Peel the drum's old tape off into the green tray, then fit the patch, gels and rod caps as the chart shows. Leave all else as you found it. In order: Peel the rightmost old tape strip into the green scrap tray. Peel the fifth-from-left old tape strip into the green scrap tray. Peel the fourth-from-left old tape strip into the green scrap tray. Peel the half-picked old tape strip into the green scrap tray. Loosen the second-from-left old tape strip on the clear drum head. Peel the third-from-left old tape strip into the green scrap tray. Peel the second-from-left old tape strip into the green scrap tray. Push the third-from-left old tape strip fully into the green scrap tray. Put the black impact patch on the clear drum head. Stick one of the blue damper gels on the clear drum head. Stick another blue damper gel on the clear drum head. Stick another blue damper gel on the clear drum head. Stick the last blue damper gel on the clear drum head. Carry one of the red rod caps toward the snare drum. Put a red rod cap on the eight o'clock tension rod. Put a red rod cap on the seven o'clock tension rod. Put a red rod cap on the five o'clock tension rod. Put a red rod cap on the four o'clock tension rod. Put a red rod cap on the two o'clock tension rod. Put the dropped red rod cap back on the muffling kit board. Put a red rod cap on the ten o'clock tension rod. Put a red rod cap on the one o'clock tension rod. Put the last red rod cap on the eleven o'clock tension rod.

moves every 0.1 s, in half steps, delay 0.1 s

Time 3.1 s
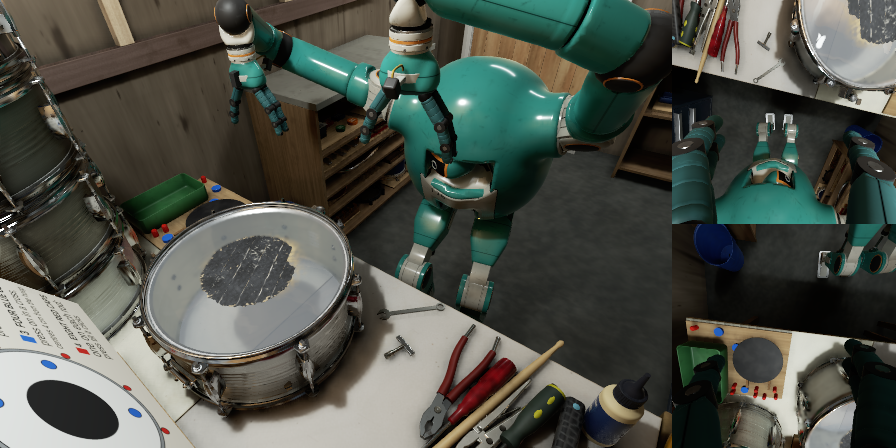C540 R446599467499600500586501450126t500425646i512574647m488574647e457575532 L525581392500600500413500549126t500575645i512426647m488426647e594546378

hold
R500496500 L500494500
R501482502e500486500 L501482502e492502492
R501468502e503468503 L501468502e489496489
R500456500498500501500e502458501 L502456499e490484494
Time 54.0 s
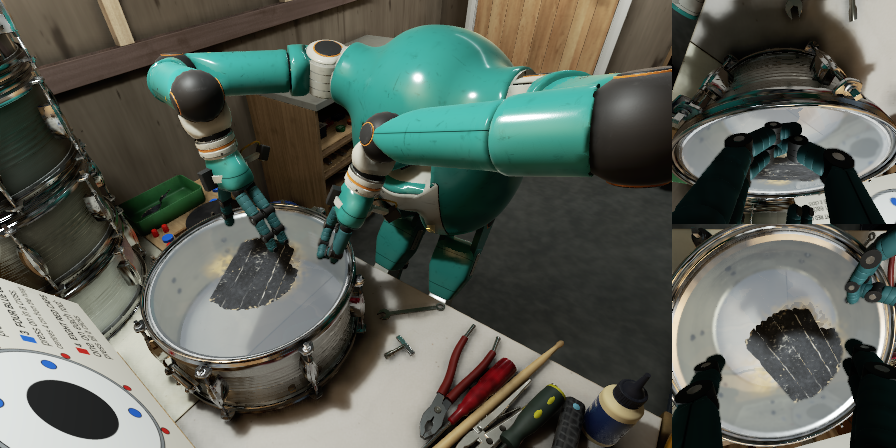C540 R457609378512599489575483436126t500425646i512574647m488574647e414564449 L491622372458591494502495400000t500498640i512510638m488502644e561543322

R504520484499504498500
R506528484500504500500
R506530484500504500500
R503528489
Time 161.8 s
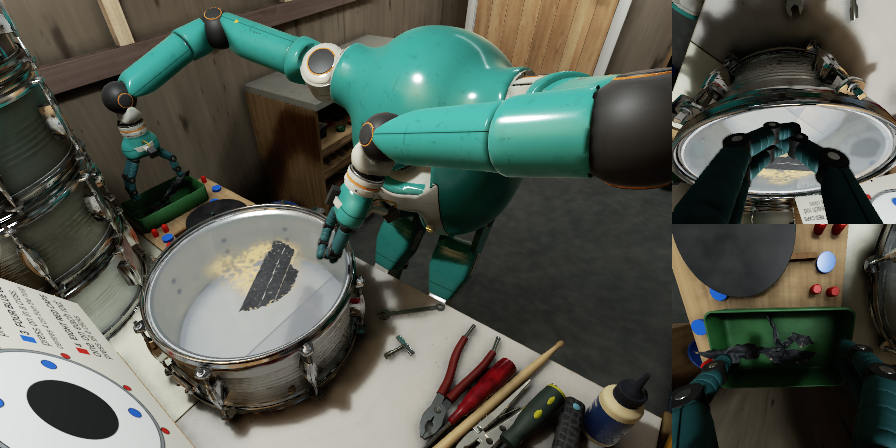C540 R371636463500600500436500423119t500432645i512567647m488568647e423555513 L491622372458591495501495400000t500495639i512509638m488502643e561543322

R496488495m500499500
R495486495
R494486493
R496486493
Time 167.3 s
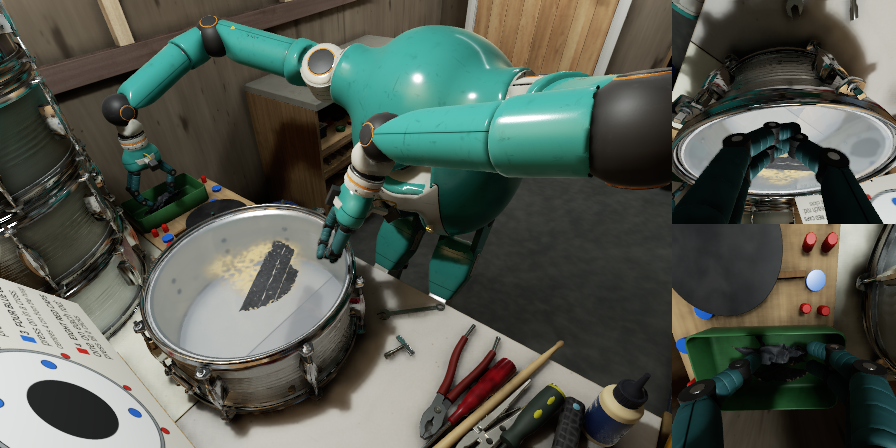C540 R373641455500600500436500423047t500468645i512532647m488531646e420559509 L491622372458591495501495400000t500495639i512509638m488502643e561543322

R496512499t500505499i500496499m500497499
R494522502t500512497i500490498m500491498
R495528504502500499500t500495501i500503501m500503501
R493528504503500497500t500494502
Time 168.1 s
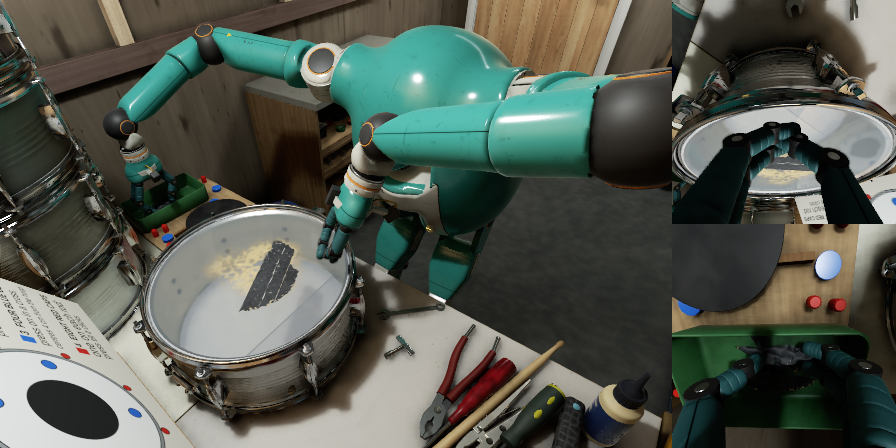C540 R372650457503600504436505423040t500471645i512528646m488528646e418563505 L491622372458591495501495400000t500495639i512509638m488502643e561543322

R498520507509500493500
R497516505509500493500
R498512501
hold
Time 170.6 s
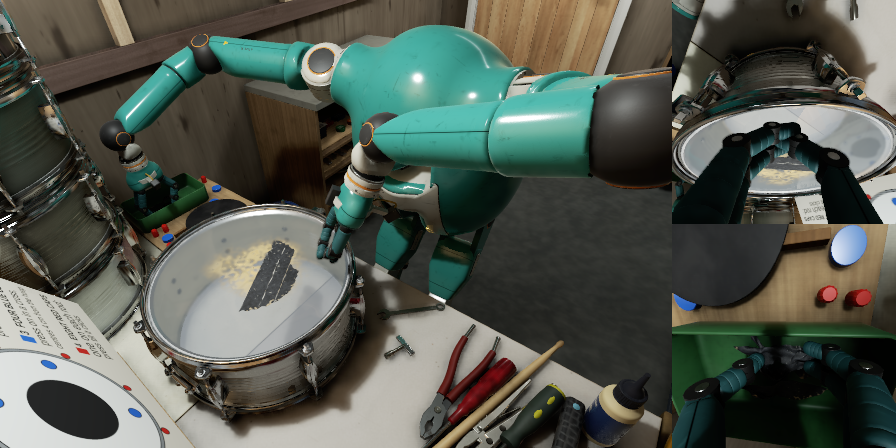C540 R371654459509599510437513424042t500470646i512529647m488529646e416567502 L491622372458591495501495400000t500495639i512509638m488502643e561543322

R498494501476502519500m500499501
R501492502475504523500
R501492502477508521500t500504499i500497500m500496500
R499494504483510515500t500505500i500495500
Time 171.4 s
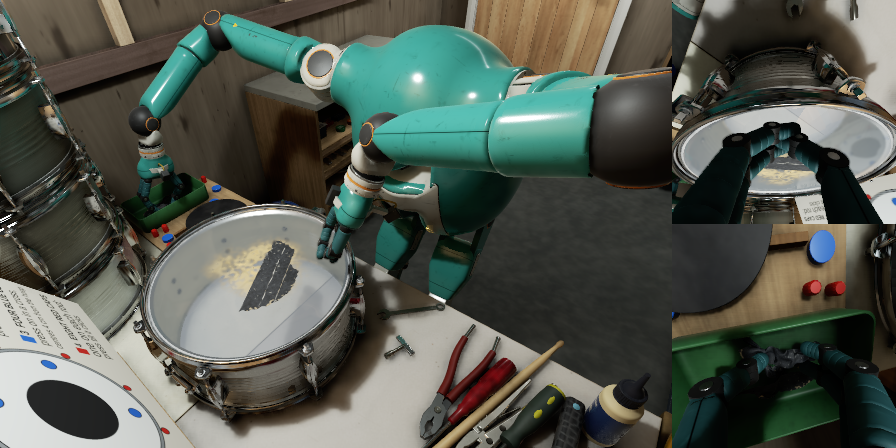C540 R372652461488599489428484432031t500476645i512525646m488523646e423557514 L491622372458591495501495400000t500495639i512509638m488502643e561543322

R498504499509502489500t500513495i500490497m500489497
R496506495516500483500t500503500i500496500m500496500
R495508495521500478500t500497503i500500502m500501502
R496510493522500473500t500496503i500502502m500502502
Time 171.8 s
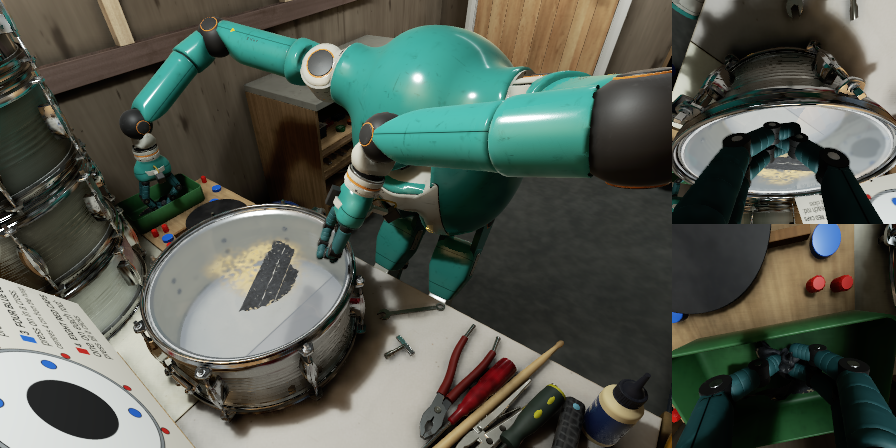C540 R372653461498600498426497433005t500490641i512514644m488511643e421560511 L491622372458591495501495400000t500495639i512509638m488502643e561543322

R496510495522500475500t500496503m500502502
R499508496516500483500
R499506496510500491500i500501501m500502501
R499504498505500495500t500498501
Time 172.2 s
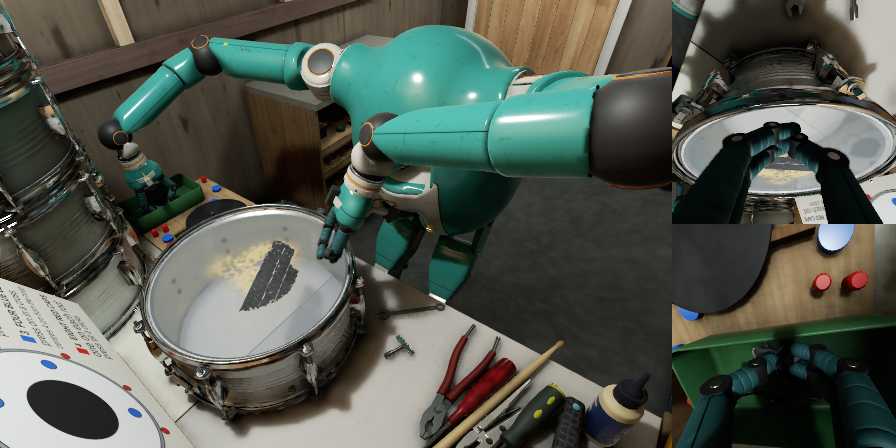C540 R371654461513599511427517434011t500486644i512515645m488513646e415568502 L491622372458591495501495400000t500495639i512509638m488502643e561543322

Ri500501501
hold
hold
Rm500501501
hold
Rt500498501
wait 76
R498506501506500500500
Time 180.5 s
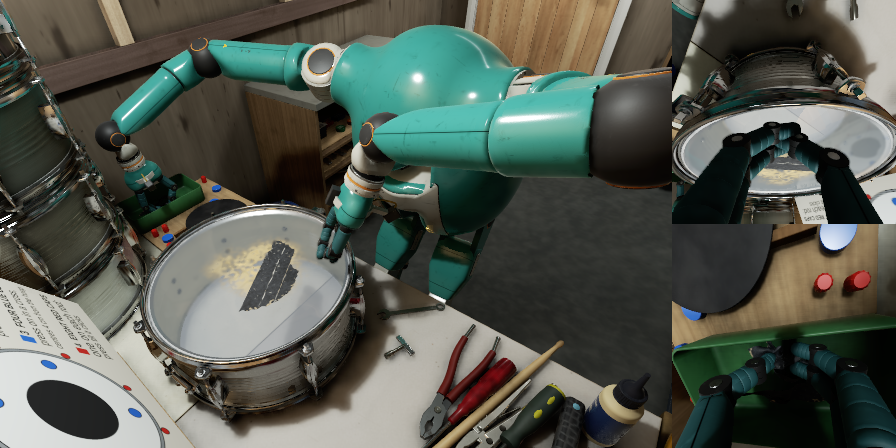C540 R371654461514598512427519434013t500484645i512516646m488514646e415569500 L491622372458591495501495400000t500495639i512509638m488502643e561543322

R497510503513500501500m500502500
R497512505511500501500t500499500
R499512502506500500500m500503501
R499512502i500501501
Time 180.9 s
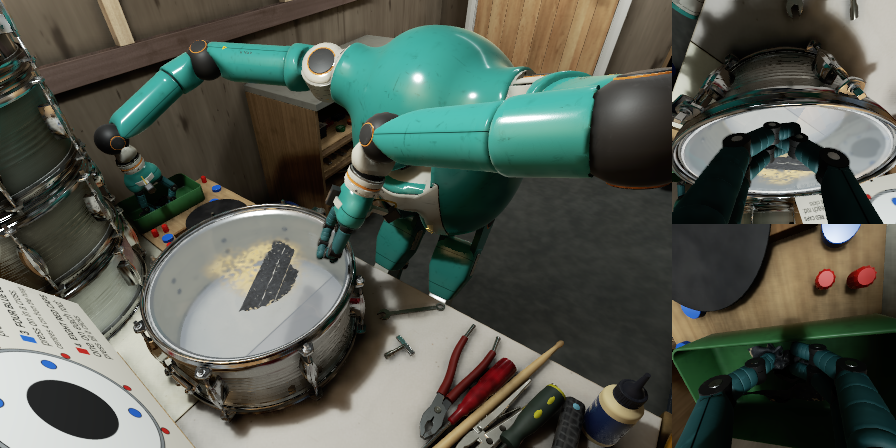C540 R371655461513598517427521435013t500484645i512515646m488513645e414570499 L491622372458591495501495400000t500495639i512509638m488502643e561543322

R499514502t500497500i500503501m500506501
Rt500496501i500505502m500508502
R501512504505500496500t500496501i500506502m500509502
R504512505507500494500t500494500i500510502m500512502
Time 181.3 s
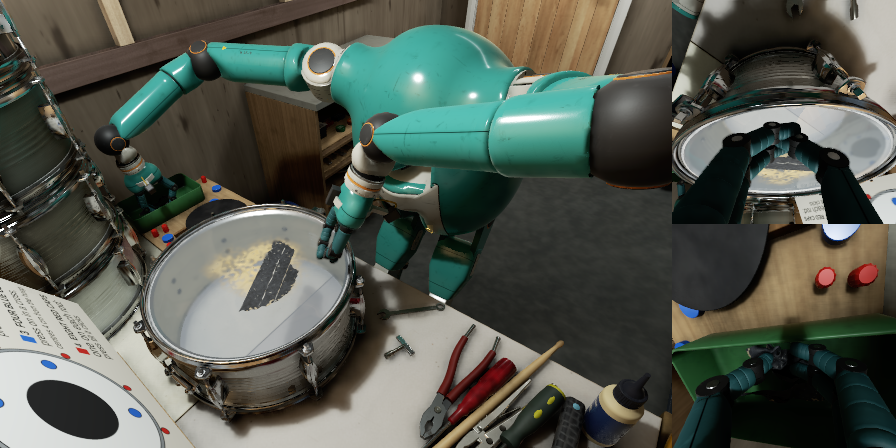C540 R371655461513598518427522435016t500481645i512515645m488514645e414570498 L491622372458591495501495400000t500495639i512509638m488502643e561543322

R504514505507500494500t500495500i500509502m500511502
R504514505507500494500t500491500i500513502m500515502
R504514505507500494500t500498500m500514502
R504514505507500494500t500497500i500516503m500517502
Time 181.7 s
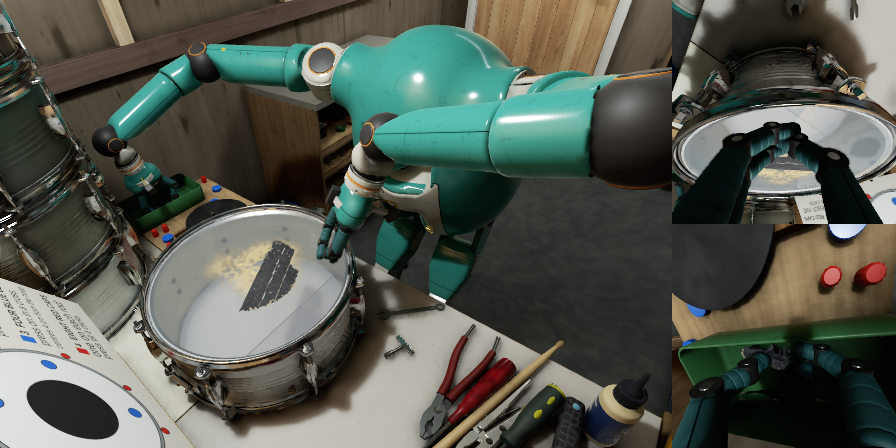C540 R372654462516596521428526436029t500474645i512520645m488520646e414571497 L491622372458590495501495400000t500495639i512509638m488502643e561543322

R502514506507500494500i500515503m500517502
R501514504507500494500t500496500i500518503m500519502
R501516504507502494500t500498500
R501514504509502493500t500495500i500520502m500520501
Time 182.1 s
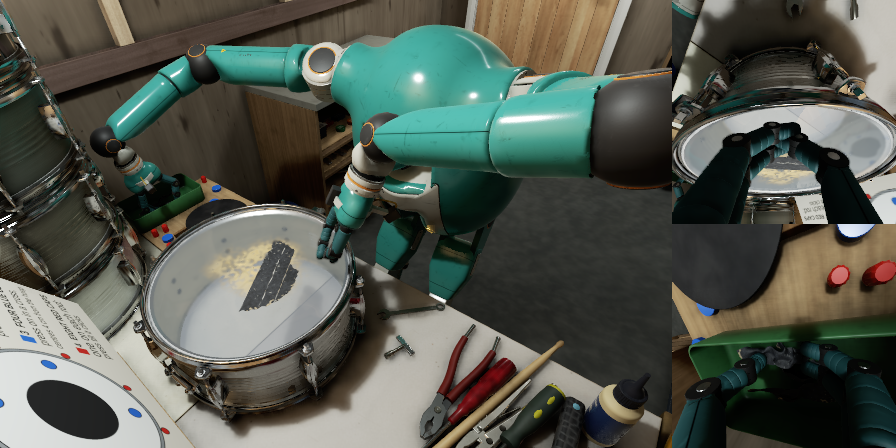C540 R373654463519595523428530437037t500472645i512526645m488526646e413572496 L491622372458590495501495400000t500495639i512509638m488502643e561543322

R501514504509500493500t500498500i500518503
R501514502507500494500t500494500i500522502m500522500
R501516502507500494500t500496500i500520502m500519501
R501514502507500494500t500491500i500524501m500522500
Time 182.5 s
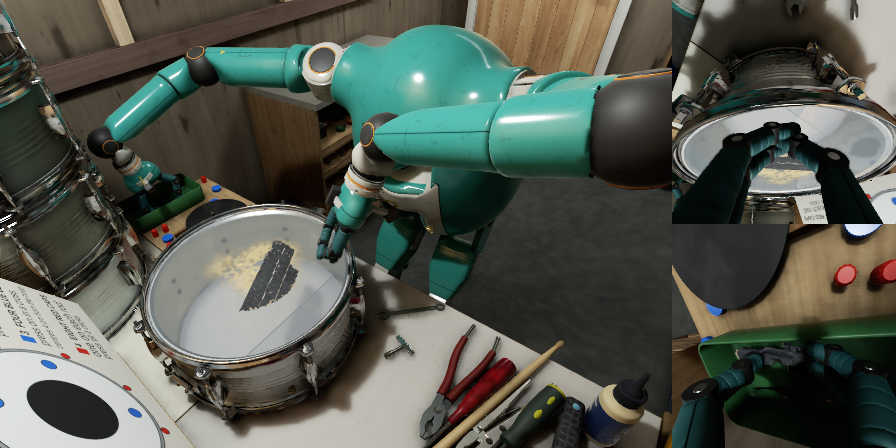C540 R374653463523594526429534439046t500469645i512531645m488533646e413572495 L491622372458590495501495400000t500495639i512509638m488502643e561543322

R501514502507500494500t500493500i500522502m500520501
R501514502509500493500t500488500i500526501m500523500
R499514502509500493500t500490500i500523501m500521500
R501514502507500494500t500485500i500528500m500525499
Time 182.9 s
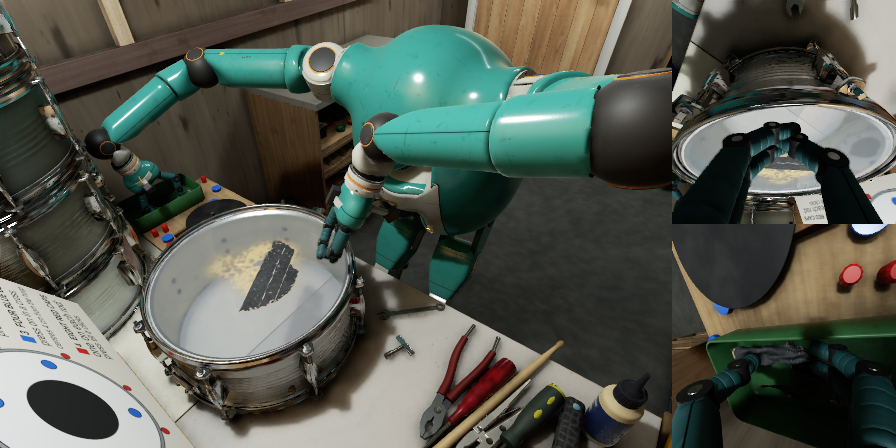C540 R374652464526592529430539440056t500464645i512536646m488538646e413573493 L491622372458590495501495400000t500495639i512509638m488502643e561543322

R500516500507500494500t500489500m500522499
R500516500508500492500t500486500i500529498m500524498
R500514500508500492500i500528498
R500514500t500486500i500531497m500525498
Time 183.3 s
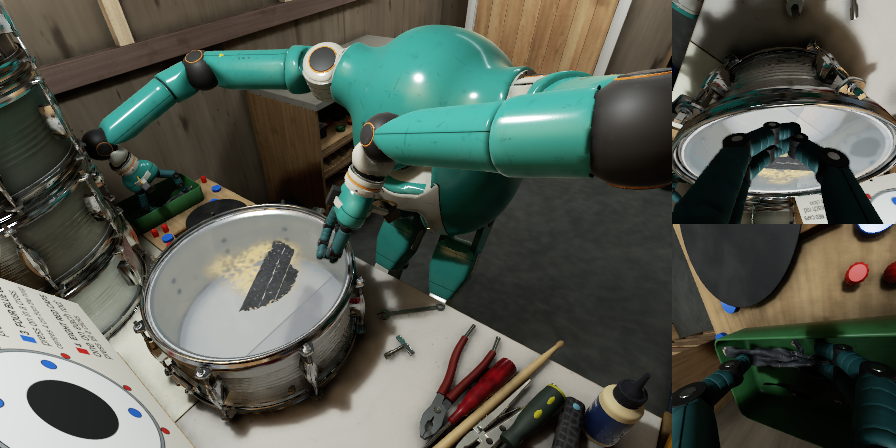C540 R375651465529590531431543441071t500455645i512542646m488544646e412574491 L491622372458590495501495400000t500495639i512509638m488502643e561543322

R502516499
R502516501t500489499i500530496m500523497
R502518501t500491498i500529495m500522496
R502516501505500496500t500493499
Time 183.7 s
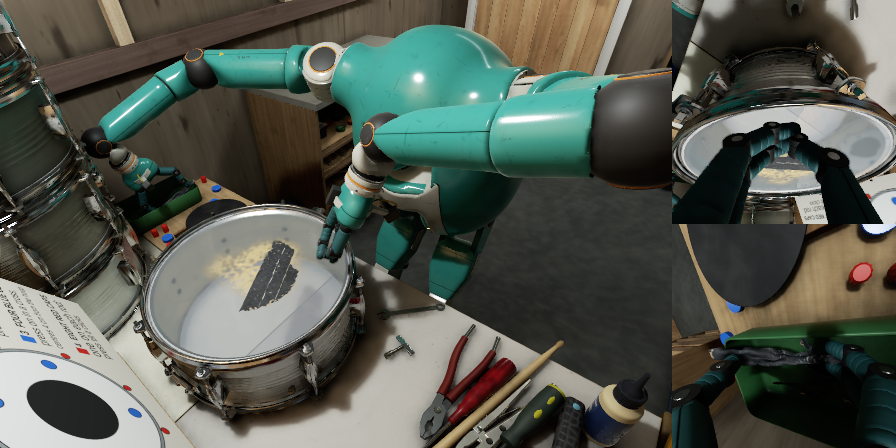C540 R375650465529590532431543441094t500444645i512554646m488556646e412573492 L491622372458590495501495400000t500495639i512509638m488502643e561543322

R502516501t500494500i500525495m500517497
R502516501t500497500i500521496m500512498
R504516501t500499500i500521495m500513497
R504516501t500502501i500496501m500492502
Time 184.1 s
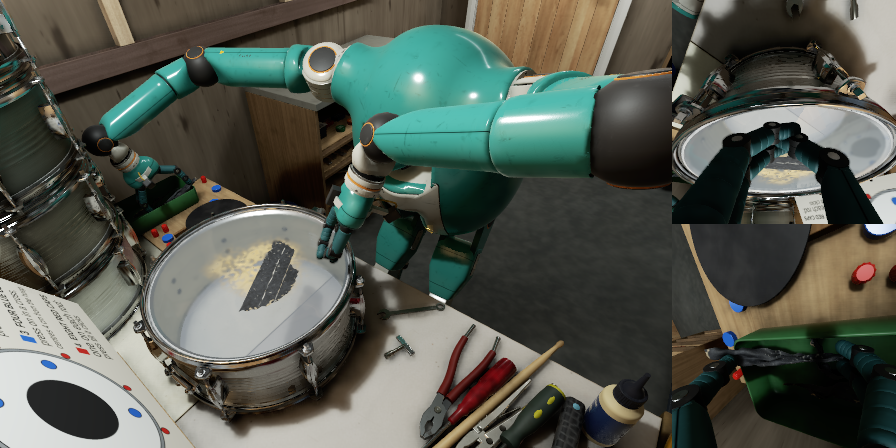C540 R376649466528591531431542441108t500440645i512564645m488567645e413572493 L491622372458590495501495400000t500495639i512509638m488502643e561543322

R502514501t500510501i500490502m500488503
R504514501t500519501i500481503m500480504
R507510504t500526500i500478503m500477503
R505510505t500517500i500485502m500484502
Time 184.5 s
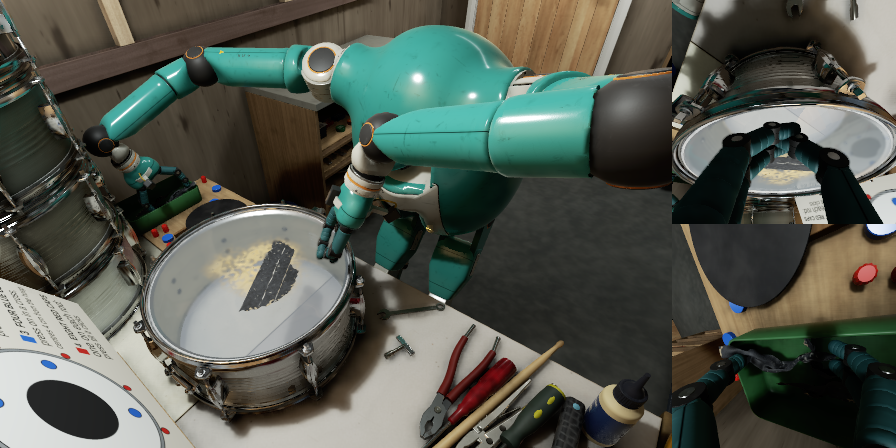C540 R376649466529590532431543441083t500454646i512552647m488555647e413572494 L491622372458591495501495400000t500495639i512509638m488502643e561543322

R502508501t500505500i500494500m500493500
R500506500t500497500i500500499m500499499
Rt500496499
Rt500504498i500494498m500493498
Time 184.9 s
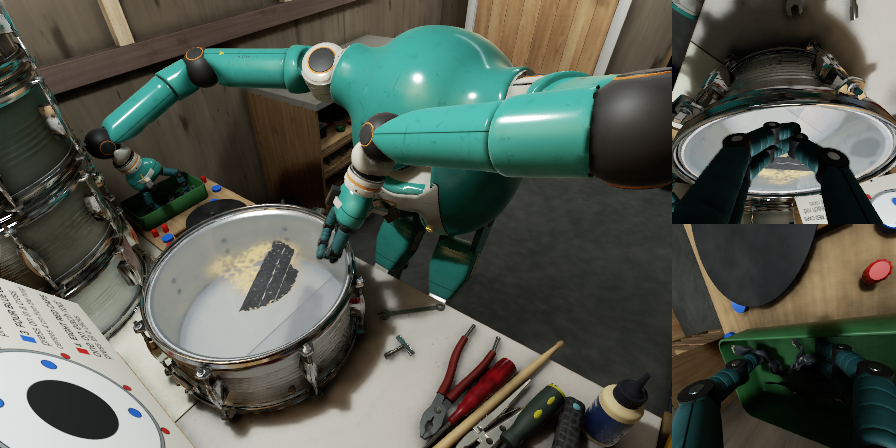C540 R377650467530589533432544442063t500463646i512542648m488544648e413573494 L491622372458591495501495400000t500495639i512509638m488502643e561543322

R499504498t500503499i500496499m500495499
hold
Rt500501500i500498500m500497500
hold
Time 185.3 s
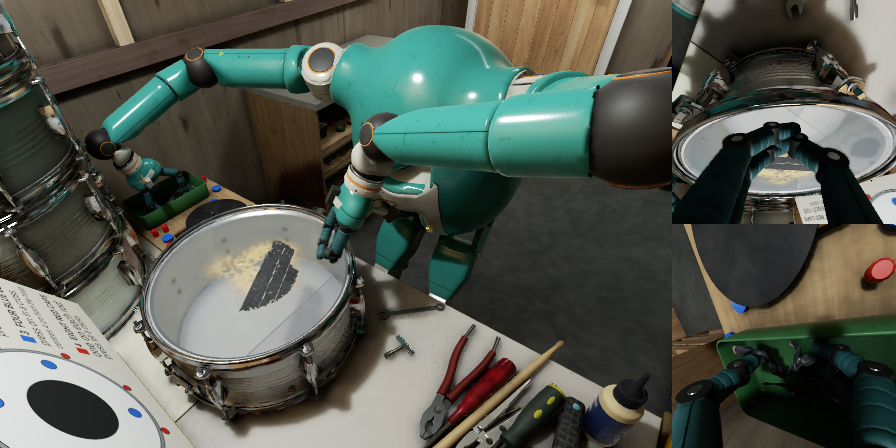C540 R377651467530589534432545442057t500465645i512538646m488540646e413573493 L491622372458591495501495400000t500495639i512509638m488502643e561543322

hold
hold
Ri500499500
hold
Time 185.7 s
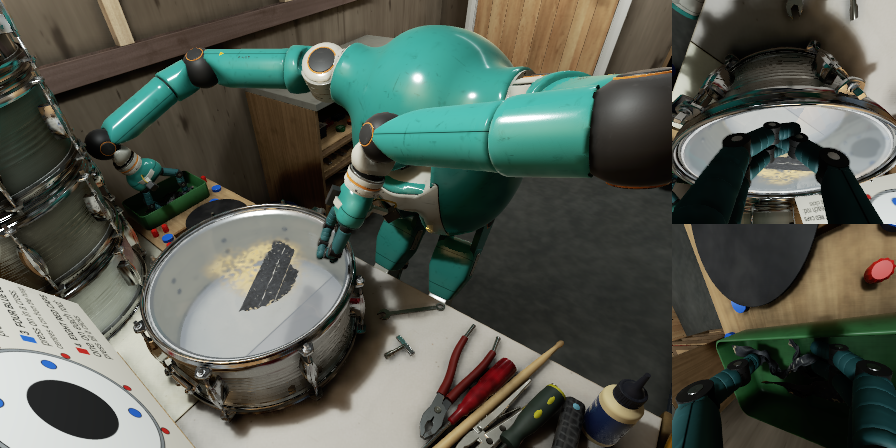C540 R377651467530589534432545442054t500466645i512536647m488538647e413573493 L491622372458591495501495400000t500495639i512509638m488502643e561543322

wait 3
R497498497497500503500t500500501
R497496497493500506500t500497501i500502500m500501500
R497490497488500509500t500494500i500504500m500502500
R495488497485500512500t500493500i500505500m500503500
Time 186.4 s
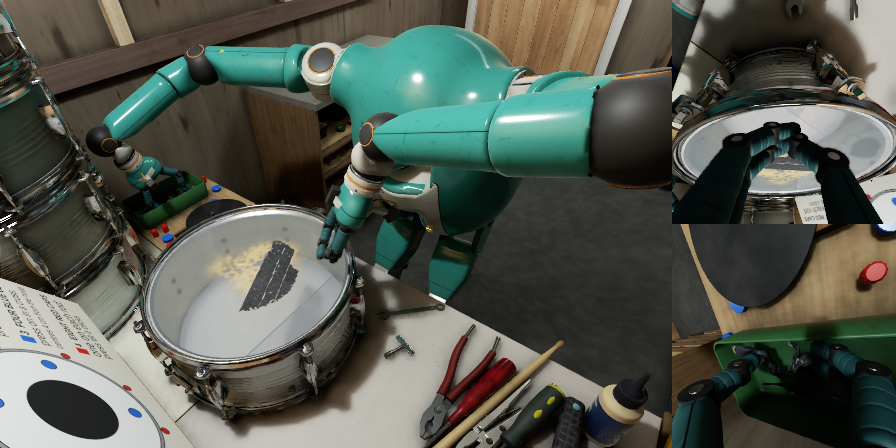C540 R377649466526592529430539440058t500463646i512538647m488539647e414570497 L491622372458591495501495400000t500495639i512509638m488502643e561543322

R493486498482500517500
R495484495478498518500i500502500
R496482495480498516500m500501500
R495486495481500515500
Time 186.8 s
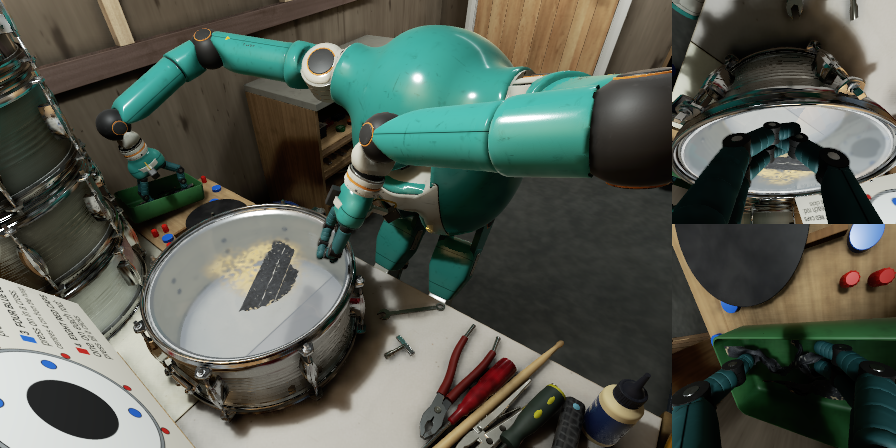C540 R376646466514598515427520435065t500458646i512541646m488541647e418563506 L491622372458591495501495400000t500495639i512509638m488502643e561543322

R495490495485500512500
R497494497491500507500
R497496497497500503500
hold
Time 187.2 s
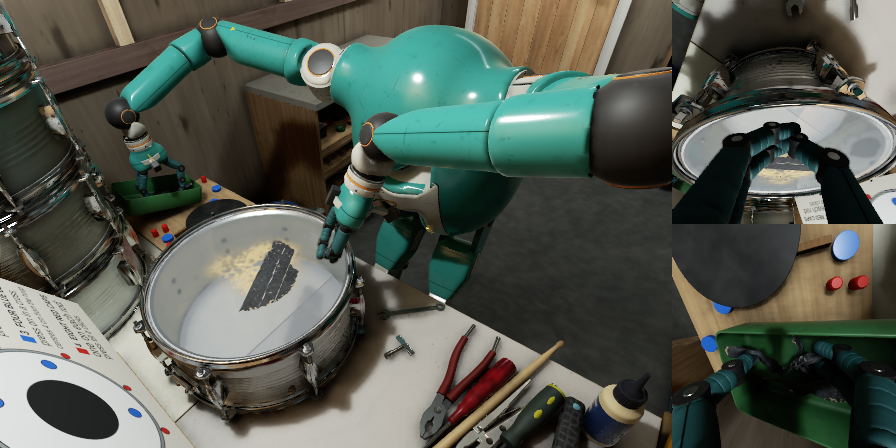C540 R375645465508599507426511434066t500458646i512541647m488542647e420559510 L491622372458591495501495400000t500495639i512509638m488502643e561543322

hold
hold
Rm500499500
R499502498
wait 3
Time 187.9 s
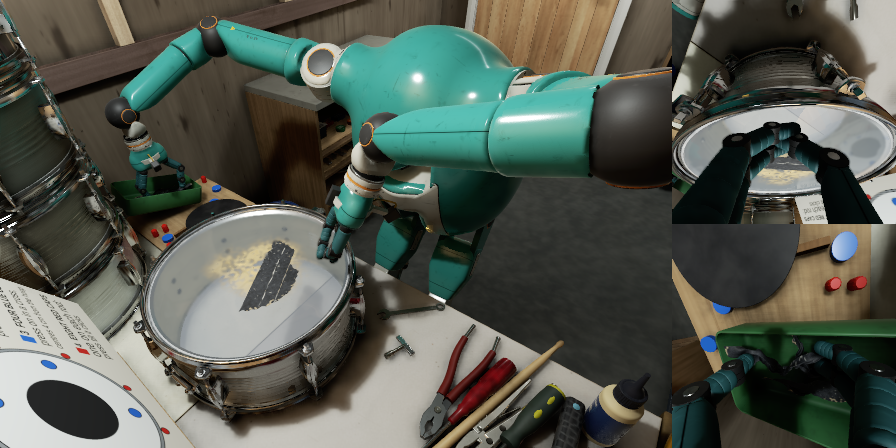C540 R375644465508599507426511433066t500458646i512541647m488541647e420559510 L491622372458591495501495400000t500495639i512509638m488502643e561543322

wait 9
Rm500499499
hold
hold
hold
hold
hold
Rm500500501
hold
hold
hold
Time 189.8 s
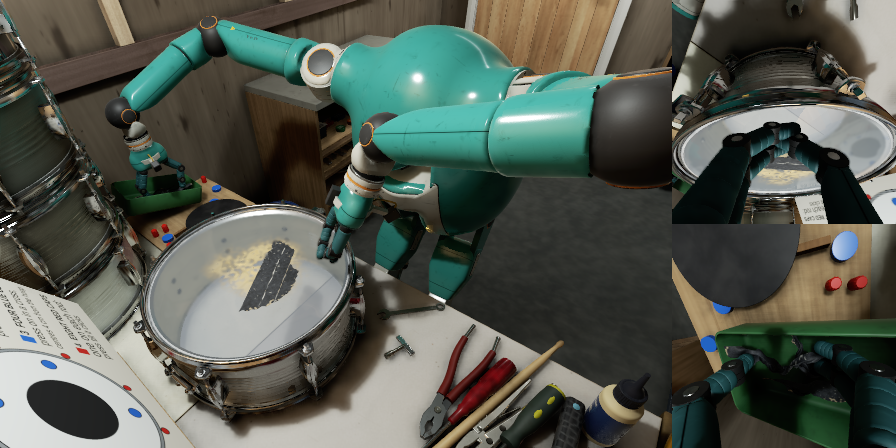C540 R375644465508599507426511433065t500458646i512541647m488541647e420559510 L491622372458591495501495400000t500495639i512509638m488502643e561543322

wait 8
Rm500500499
hold
hold
hold
hold
hold
hold
hold
Rm500499501
hold
hold
hold
hold
hold
